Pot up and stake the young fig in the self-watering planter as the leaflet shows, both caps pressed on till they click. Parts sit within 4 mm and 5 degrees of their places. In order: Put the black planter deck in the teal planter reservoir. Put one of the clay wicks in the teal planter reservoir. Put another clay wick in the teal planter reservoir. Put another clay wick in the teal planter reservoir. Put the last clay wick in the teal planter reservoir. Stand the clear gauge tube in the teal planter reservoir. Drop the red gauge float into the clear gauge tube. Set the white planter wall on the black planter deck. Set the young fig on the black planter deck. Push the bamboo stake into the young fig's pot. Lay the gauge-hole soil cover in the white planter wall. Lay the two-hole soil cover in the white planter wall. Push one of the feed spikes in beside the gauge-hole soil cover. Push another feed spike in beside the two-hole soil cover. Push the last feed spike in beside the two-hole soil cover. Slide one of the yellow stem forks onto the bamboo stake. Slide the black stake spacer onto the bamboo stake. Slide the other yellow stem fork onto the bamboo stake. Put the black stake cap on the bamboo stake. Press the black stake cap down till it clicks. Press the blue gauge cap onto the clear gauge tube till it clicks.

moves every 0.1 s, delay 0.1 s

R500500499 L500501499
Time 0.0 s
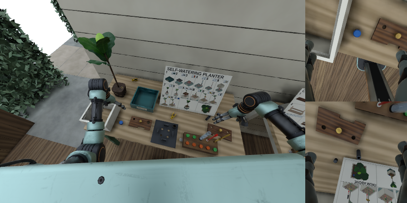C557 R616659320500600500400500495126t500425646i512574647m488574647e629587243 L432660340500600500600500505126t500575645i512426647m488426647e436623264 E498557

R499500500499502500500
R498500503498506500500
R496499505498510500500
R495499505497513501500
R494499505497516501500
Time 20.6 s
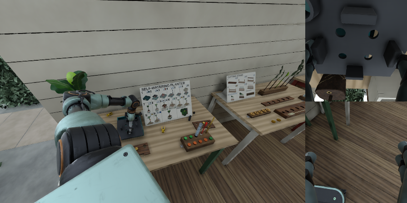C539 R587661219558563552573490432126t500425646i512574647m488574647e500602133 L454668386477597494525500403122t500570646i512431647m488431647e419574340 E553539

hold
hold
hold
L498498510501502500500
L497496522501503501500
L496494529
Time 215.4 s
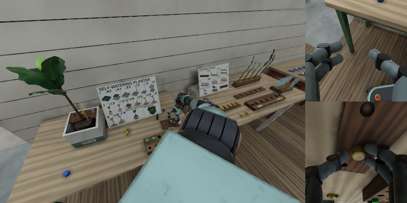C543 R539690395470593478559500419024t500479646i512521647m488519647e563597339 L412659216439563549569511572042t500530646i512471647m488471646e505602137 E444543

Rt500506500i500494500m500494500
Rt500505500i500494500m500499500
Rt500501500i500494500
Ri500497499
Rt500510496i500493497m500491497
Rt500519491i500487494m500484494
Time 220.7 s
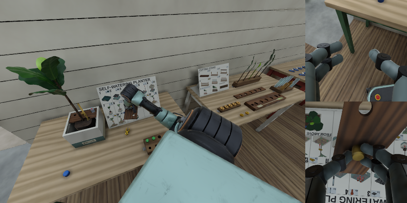C543 R461635386488589545409508459010t500487645i512515646m488514646e532618328 L412659216439563549569511572042t500530646i512471647m488471646e505602137 E444543

R466491496494498503500
R476493490494497501500
R486495486494497500500t500521490m500481491
R493497490
hold
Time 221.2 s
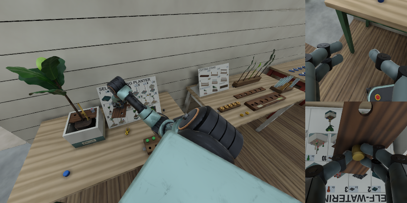C543 R444630383483593534411500455010t500487645i512515646m488514646e512617327 L412659216439563549569511572042t500530646i512471647m488471646e505602137 E444543

hold
hold
hold
R501500499
R502500499
hold
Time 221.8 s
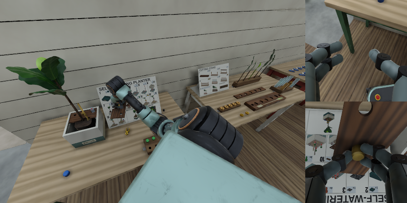C543 R444630382483593533411500455010t500487645i512515646m488513646e511617327 L412659216439563549569511572042t500530646i512471647m488471646e505602137 E444543

R501501500
hold
hold
hold
B502505497
B507514492
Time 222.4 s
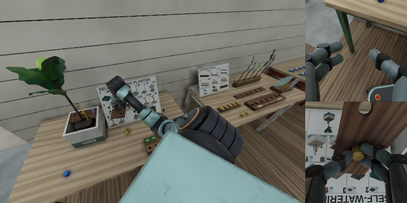C543 R444630382483593533411500455010t500487645i512515646m488513646e512617327 L412659216439563549569511572042t500530646i512471647m488471646e505602137 E444543

B512524486
B517533481
B521542476
B525549472
B528554468
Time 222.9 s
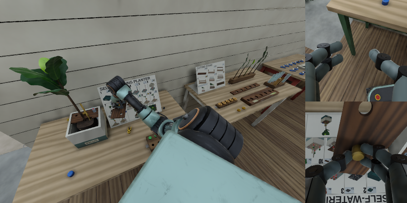C543 R444630382483593533411499455010t500487645i512515646m488513646e511617326 L412659216439563549569511572042t500530646i512471647m488471646e505602137 E444543

B531559465
B532561464
B532561465
B532563464
B531560465
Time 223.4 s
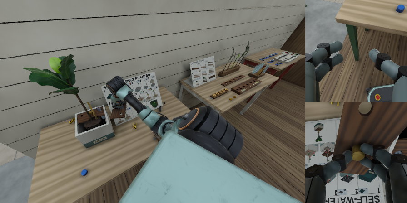C543 R444630382483593533411500455010t500487645i512515646m488513646e512617327 L412659216439563549569511572042t500530646i512471647m488471646e505602137 E444543

B528554468
B525549471
B521542475
B517533480
B512524486
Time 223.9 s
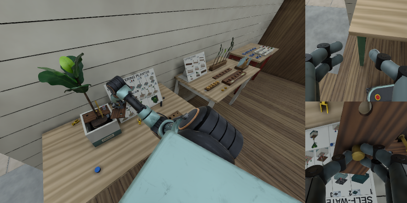C543 R444630382483593533411500455010t500487645i512515646m488513646e513617327 L413659216440563549569511572042t500530646i512471647m488471646e506602137 E444543

B508516491
hold
hold
hold
hold
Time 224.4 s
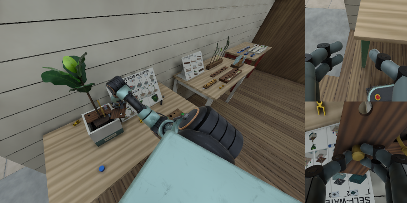C543 R444630382483593533411500455010t500487645i512515646m488513646e512617327 L413659216440563549569511572042t500530646i512471647m488471646e506602137 E444543

hold
hold
hold
hold
R502502498500504500500
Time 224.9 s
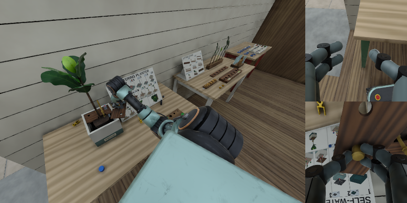C543 R444630382483593533411500455010t500487645i512515646m488513646e512617327 L412659216439563549569511572042t500530646i512471647m488471646e505602137 E444543

R502505496500507500500
R501507493500510500500
R499508490499513500500
R494509485499515501500
R489511480499517501500
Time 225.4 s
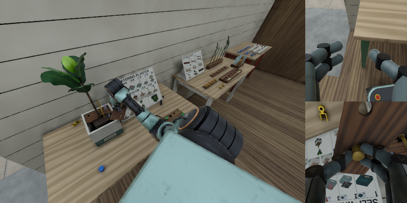C543 R445632380488593535405499468010t500487645i512515646m488513646e509619323 L412659216439563549569511572042t500530646i512471647m488471646e505602137 E444543

R483511475499518501500
R478510473500518500500
R474510473500517500500
R473509474500517501500
R472508476500518501500
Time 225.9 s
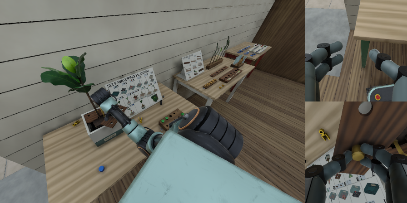C543 R435638368498593536400498499010t500487645i512515646m488513646e495621307 L412659216439563549569511572042t500530646i512471647m488471646e505602137 E444543

R473508479499518501500t500520491i500481492
R474507484500518501500
R476507488500518501500
R480507494500517501500
R484506499500515501500
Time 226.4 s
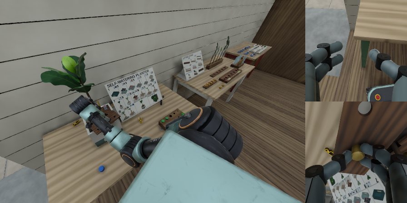C543 R422642358508593535405497531010t500486645i512514646m488513646e480614298 L412659216439563549569511572042t500530646i512471647m488471646e505602137 E444543

R488505503500513501500
R490505505500511502500
R491506509500507501500
R491506513500504501500
R491506514
